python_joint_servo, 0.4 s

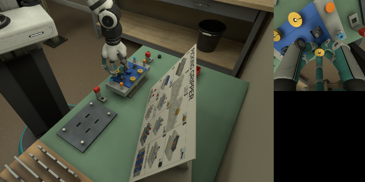R joints -49 35 113 0 32 -158, 380 365 84, 0 0 -100, -89 -45 0, 26, tips 0 -20 147, 20 -7 147, 12 17 147, -13 17 147, -20 -6 147. Torso joints 775. Base. Camera 961 76 636, -56 38 -73, 58 82 -2
arm.servo_j([-0.849, 0.612, 1.970, -0.002, 0.557, -2.758])
arm.gripper.move(0.026)
arm.move_thumb(0.000, -0.020, 0.147)
arm.move_index(0.020, -0.007, 0.147)
arm.move_middle(0.012, 0.017, 0.147)
arm.move_ring(-0.013, 0.017, 0.147)
arm.move_little(-0.020, -0.006, 0.147)
torso.move(0.775)
base.move(0.000, 0.000, 0.000)

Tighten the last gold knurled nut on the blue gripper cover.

arm.servo_j([-0.849, 0.613, 1.970, 0.000, 0.558, -2.876])
arm.gripper.move(0.007)
arm.move_thumb(0.000, -0.015, 0.145)
arm.move_index(0.012, -0.004, 0.144)
arm.move_middle(0.008, 0.010, 0.144)
arm.move_ring(-0.007, 0.010, 0.144)
arm.move_little(-0.012, -0.004, 0.144)
